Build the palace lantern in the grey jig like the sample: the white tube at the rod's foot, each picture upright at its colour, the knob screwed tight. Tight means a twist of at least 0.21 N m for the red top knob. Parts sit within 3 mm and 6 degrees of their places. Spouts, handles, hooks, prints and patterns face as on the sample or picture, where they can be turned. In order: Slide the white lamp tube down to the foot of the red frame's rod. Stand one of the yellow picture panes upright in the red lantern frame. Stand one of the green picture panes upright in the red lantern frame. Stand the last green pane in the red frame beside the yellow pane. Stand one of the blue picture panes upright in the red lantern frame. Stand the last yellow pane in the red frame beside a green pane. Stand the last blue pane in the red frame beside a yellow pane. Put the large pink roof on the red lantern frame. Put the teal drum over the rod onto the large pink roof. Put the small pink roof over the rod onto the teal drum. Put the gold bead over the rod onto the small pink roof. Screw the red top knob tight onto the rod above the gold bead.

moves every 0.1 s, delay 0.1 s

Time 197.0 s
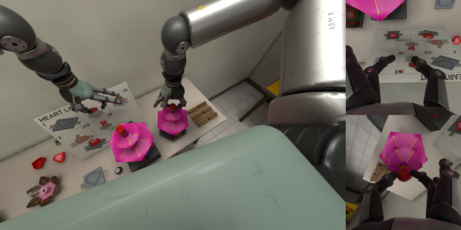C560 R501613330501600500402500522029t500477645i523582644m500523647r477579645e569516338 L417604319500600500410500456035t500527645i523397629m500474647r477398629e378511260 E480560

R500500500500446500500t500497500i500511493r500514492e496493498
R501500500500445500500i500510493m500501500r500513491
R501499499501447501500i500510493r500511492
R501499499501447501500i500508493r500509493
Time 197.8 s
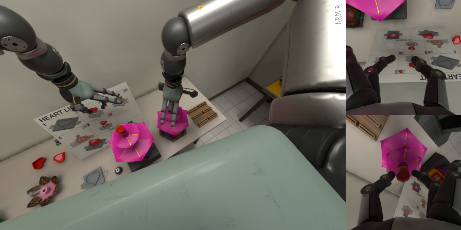C560 R501614330500600500486500401037t500472645i523600632m500527647r477602630e568512336 L417604319500600500410500456035t500527645i523397629m500474647r477398629e378511260 E480560

R501499499500446500500
R500499499500446500500i500501499
R500499499501447501500e497495497
R501499499501447501500
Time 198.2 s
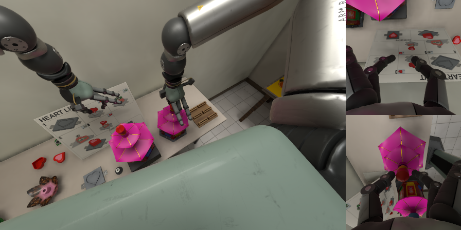C560 R501614330500600500563500422037t500472645i523602630m500527647r477603629e567509335 L417604319500600500410500456035t500527645i523397629m500474647r477398629e378511260 E480560

R501499499500446500500
R501500499500446500500e495494497
R500500499500447501500
R500499499501446501500
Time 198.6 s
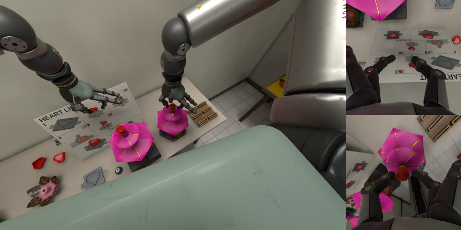C560 R501614330500600500600500492037t500472645i523601630m500527647r477603629e566506333 L417604319500600500410500456035t500527645i523397629m500474647r477398629e378511260 E480560

R500499499501446501500e496493497
R501499499500447500500
R501499499500447500500
R501499499500446501500e497494496
